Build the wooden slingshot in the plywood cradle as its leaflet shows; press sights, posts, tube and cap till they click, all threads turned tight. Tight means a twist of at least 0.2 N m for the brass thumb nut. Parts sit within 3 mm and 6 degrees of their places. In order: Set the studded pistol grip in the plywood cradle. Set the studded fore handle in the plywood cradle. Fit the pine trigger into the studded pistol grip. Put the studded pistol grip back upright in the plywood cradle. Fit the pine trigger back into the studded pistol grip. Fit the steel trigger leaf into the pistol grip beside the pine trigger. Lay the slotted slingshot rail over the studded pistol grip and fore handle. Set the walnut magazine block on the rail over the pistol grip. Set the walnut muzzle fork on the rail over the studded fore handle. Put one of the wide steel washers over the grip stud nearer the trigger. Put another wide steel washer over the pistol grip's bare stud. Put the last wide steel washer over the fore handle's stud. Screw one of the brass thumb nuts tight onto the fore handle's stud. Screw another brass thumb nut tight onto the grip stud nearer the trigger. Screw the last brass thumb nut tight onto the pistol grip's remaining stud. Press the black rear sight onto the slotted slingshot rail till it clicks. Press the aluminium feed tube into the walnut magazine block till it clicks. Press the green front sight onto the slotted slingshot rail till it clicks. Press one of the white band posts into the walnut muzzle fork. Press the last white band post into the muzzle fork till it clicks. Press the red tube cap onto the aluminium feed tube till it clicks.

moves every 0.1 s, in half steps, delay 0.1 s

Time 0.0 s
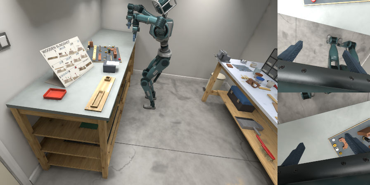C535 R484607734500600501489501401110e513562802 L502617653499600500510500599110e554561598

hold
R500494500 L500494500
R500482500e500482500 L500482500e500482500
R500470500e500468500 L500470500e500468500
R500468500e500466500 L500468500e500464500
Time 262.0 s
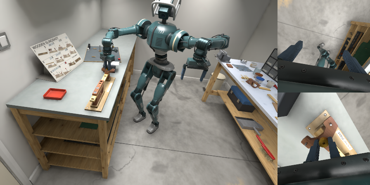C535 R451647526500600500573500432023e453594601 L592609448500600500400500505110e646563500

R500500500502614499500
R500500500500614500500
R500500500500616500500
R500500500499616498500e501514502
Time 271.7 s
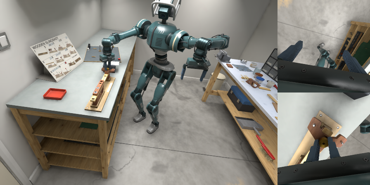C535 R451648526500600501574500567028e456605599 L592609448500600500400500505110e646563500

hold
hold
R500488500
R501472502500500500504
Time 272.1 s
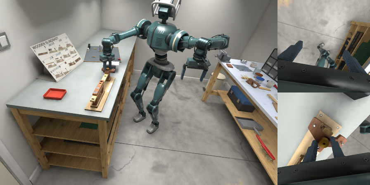C535 R451647526500600501574500568035e456605599 L592609448500600500400500505110e646563500

R499460514500498500500
R496456533e476474531
R494468564500496500500e459470564
R492490596500492500500e453486596
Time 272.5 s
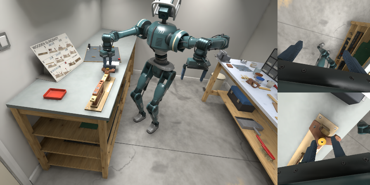C535 R451639533499600500573500569039e451600606 L592609448500600500400500505110e646563500

R489508618500490500500e454490621
R489514630502490499500e462490632
R490514634502490499500
R491514636502488499500
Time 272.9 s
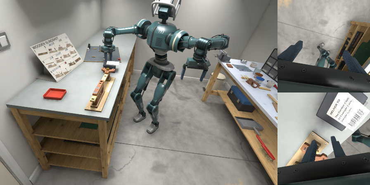C535 R448641559499600500567500574039e443599633 L592609448500600500400500505110e646563500

R491514636500488500500
R491514636500490500500
R491514636502490499500
R488514635502490499500
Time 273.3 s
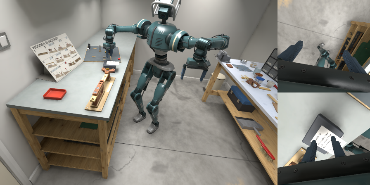C535 R446643588499600500561500579039e446597662 L592609448500600500400500505110e646563500

R488514635502488499500
R490514634502488499500
R489512633500490500500
R489512633500490500500
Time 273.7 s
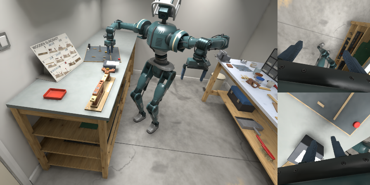C535 R443646616500600500555500584039e460589690 L592609448500600500400500505110e646563500

R490512634500490500500
R490514634500490500500
R490514634500490500500
R487512634502490499500
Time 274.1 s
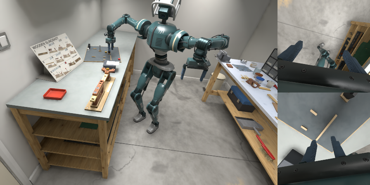C535 R441649645500600499548501588039e480575706 L592609448500600500400500505110e646563500

R487512634503488501500e583462534
R488512635501488502500
R490512634500488500500
R490512634500490500500
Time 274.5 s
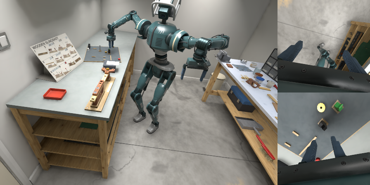C535 R439652673500600500541500591039e497568712 L592609448500600500400500505110e646563500

R488516631500490500500e541496510
R486520632501488502500e528506509
R488528631501488502500e516514507
R489534630500490500500e503518505
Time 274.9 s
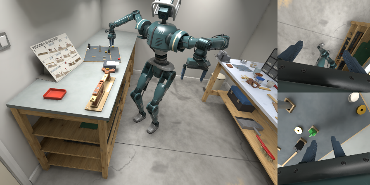C535 R436656702500600499534501594039e503569714 L592609448500600500400500505110e646563500

R489536618500490500500e493526504
R489534607503490501500e488528503
R493528581503492501500
R495520554
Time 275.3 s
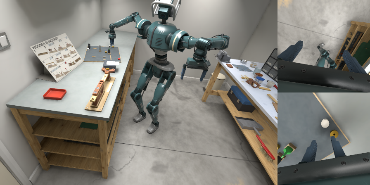C535 R434663724500600500528500596039e501574715 L592609448500600500400500505110e646563500

R496510528
R499502510500498500500
R500500500
hold
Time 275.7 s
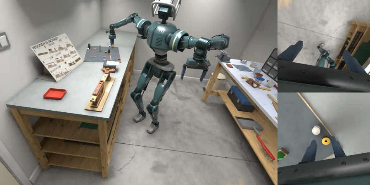C535 R434664728500600499527500596039e500576715 L592609448500600500400500505110e646563500

hold
hold
R505506501501502502500
R511514503501504502500
R513522502500506500500
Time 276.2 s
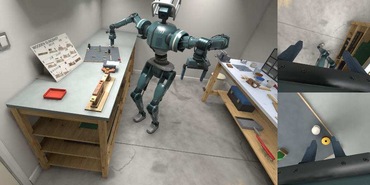C535 R435666728500600500528500596039e501575715 L592609448500600500400500505110e646563500

R512526500500506500500
R507524500
R503520501
R500512500
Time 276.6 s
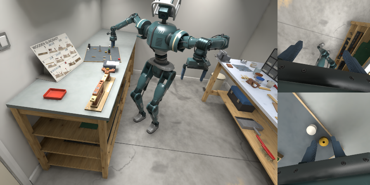C535 R437670728499600500530500595039e500577715 L592609448500600500400500505110e646563500

hold
hold
R500498500500500500474
hold
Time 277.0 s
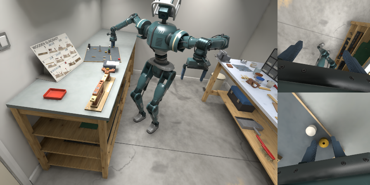C535 R437671728500600500530500595036e500577715 L592609448500600500400500505110e646563500

hold
hold
hold
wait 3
R500486500
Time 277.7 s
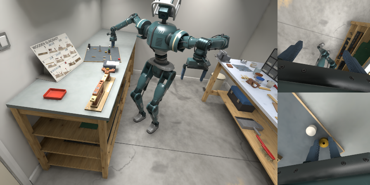C535 R437671728500600500530500595025e500577715 L592609448500600500400500505110e646563500

R500470496500498500500
R504460479500486500500
R505462457500472500500e523484503
R510468431500454500500e523486503
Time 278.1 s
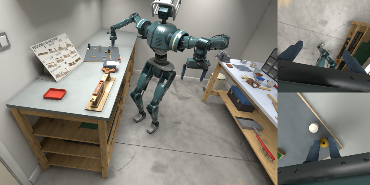C535 R437665725500600500524500597025e503573715 L592609448500600500400500505110e646563500

R511476409500438500500e519484500
R513478394500428500500e511484498
R515476389500424500500e503490498
R514476387500422500500e499492498
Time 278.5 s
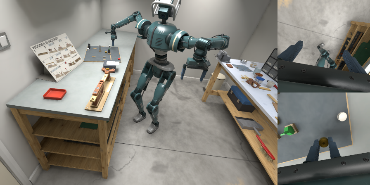C535 R439659706500600500478500598025e506570715 L592609448500600500400500505110e646563500

R514478387500422500500e489496497
R514480387500424500500e482500497
R514480387500424500500e471504494
R514482387500422500500e461508493
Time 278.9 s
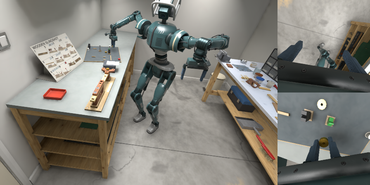C535 R442655682499600501429499570025e503570714 L592609448500600500400500505110e646563500

R514484387499422498500e450514490
R514486387499424498500e441522487
R514488387500424500500
R514488387500422500500
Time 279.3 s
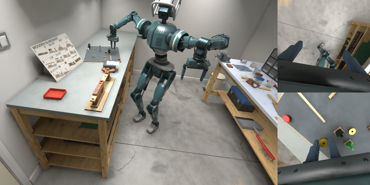C535 R445651657500600500402500520025e490574711 L592609448500600500400500505110e646563500

R514488387500424500500
R514488387500424500500
R514490387500424500500
R514490387500422500500
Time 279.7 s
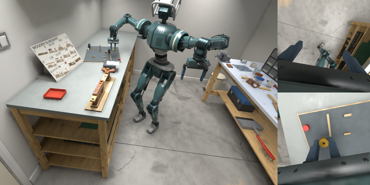C535 R449649633500600501407500464025e471582701 L592609448500600500400500505110e646563500

R512488388500422500500
R512488388500424500500
R514488387498424501500e428542399
R514488387498424501500e437534391
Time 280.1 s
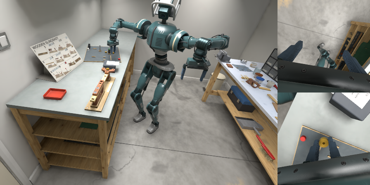C535 R451646609500600501441500419025e454593681 L592609448500600500400500505110e646563500

R514488387500422500500e445526381
R514490387500422500500e456520380
R514488387500422500500
R514488387500422500500
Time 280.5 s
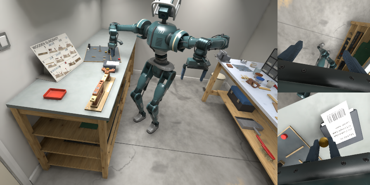C535 R454644585500600500495500400025e444597656 L592609448500600500400500505110e646563500

R514488387497422499500
R514488387497424499500
R515490389498424501500
R513490397498430501500
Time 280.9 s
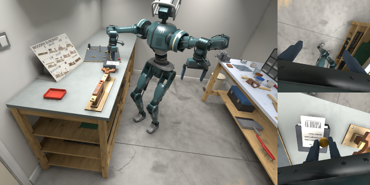C535 R457642561500600500549500413025e443598631 L592609448500600500400500505110e646563500

R510490412498440501500
R507492438498456501500
R504496460498472501500
R502498480500486500500
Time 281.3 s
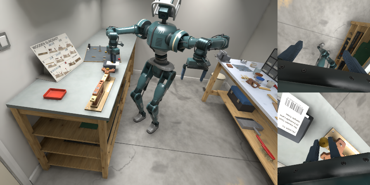C535 R460640544500600500579500439025e446596617 L592609448500600500400500505110e646563500

R500500493
hold
hold
hold
B504503500
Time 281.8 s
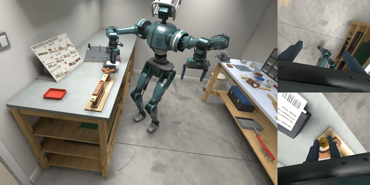C535 R460640543500600500581500442025e446596616 L592609448500600500400500505110e646563500

B510508500
B518513500
B525518500
B531523501
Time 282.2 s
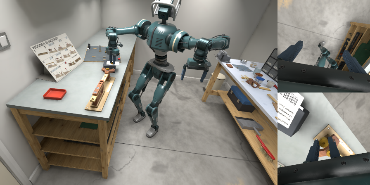C535 R459640537500600500581500442025e445596608 L591609442500600500400500505110e644563492

B537528501
B542532500
B546534500
B548536500
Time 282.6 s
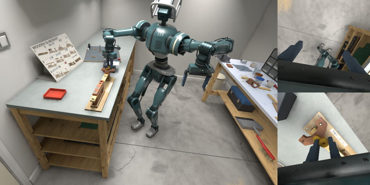C535 R455640516500600500581500442025e441596586 L587609422500600500400500505110e640563471

B549537501
B549537501
B549536501
B547535500
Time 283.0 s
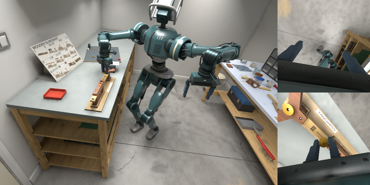C535 R450640490500600500581500442025e436596560 L583609396500600500400500505110e635563445

B544533500
B540530500
B535527501
B529522501
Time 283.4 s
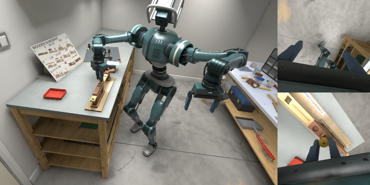C535 R446640468500600501581500442025e432596539 L578609374500600500400500505110e632563424

B523517500
B516512500
B509506500
hold
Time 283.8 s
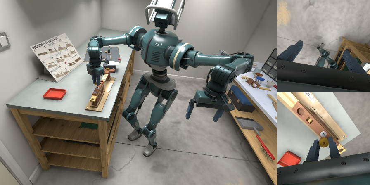C535 R444640457500600501581500442025e430596529 L576609363500600500400500505110e630563415

hold
hold
hold
hold
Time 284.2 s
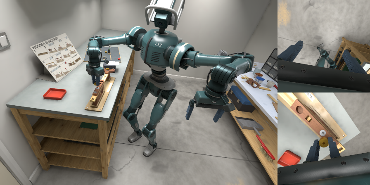C535 R444640457500600500581500442025e430596530 L576609363500600500400500505110e630563415

R497502502
R492506502
R494512501
R498516501
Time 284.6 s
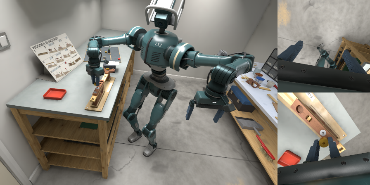C535 R443641457500600500581500442025e430596530 L576609363500600500400500505110e630563415

R498512501
hold
hold
hold
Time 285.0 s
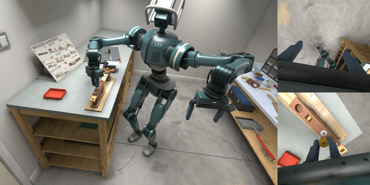C535 R443643457500600500581500442025e430597530 L576609363500600500400500505110e630563415

Re498490501
R502498499e497476502
Re495462503
Re497462502
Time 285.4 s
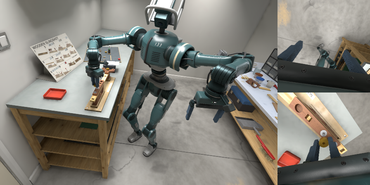C535 R443643457500600500582500442025e429592531 L576609363500600500400500505110e630563415

hold
Re498484501
hold
hold
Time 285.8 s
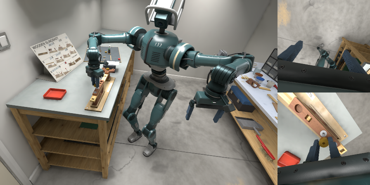C535 R443643457500600500581500442025e429589531 L576610363500600500400500505110e630564415

hold
hold
R505504504
R511504510
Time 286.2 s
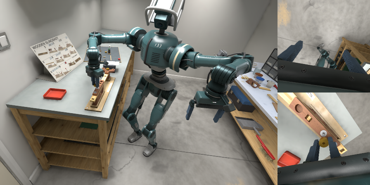C535 R443643457500600500582500442025e429589531 L576609363500600500400500505110e630564415

R510506513
R509506511
R507504508
hold
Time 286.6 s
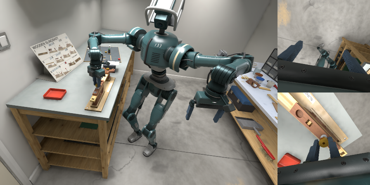C535 R445644460500600500581500442025e428589533 L576609363500600500400500505110e630564415

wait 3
R499502498
R499504498
R500508500
R500508500
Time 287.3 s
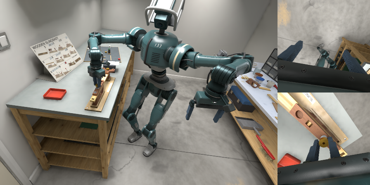C535 R445644459500600500581500442025e429590533 L576609363500600500400500505110e630564415

R500508500
R500510500
R500500500
hold
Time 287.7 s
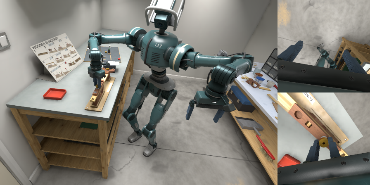C535 R445646460500600500581501442025e429590533 L576609363500600500400500505110e630564415

hold
hold
R500496500
hold
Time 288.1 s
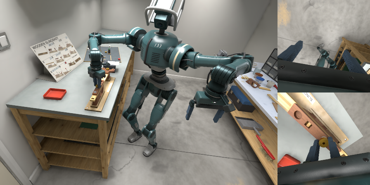C535 R445645460500600500581500442025e428590533 L576609363500600500400500505110e630564415

hold
hold
R497502499
hold
R503502501
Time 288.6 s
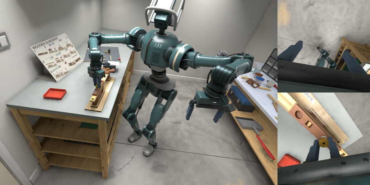C535 R445645459500600500581500442025e428590533 L576609363500600500400500505110e630564415

R505502504
R503504501
hold
R498502501
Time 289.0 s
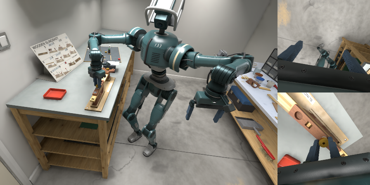C535 R445646460500600500581500442025e429590533 L576609363500600500400500505110e630564415

R497500502
R498502501
R500502500
hold
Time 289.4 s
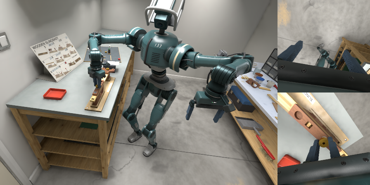C535 R445646460500600500581500442025e428590533 L576609363500600500400500505110e630564415

hold
R500500500500546500500
R500500500502594499500
R500500500502614499500
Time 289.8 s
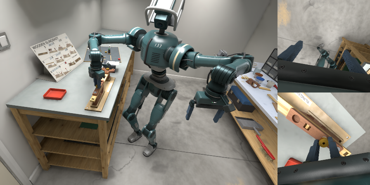C535 R445646460500600501559501419025e429591533 L576609363500600500400500505110e630564415

R500500500500614500500
R500500500500614500500
R500500500500614500500
R500500500500614500500
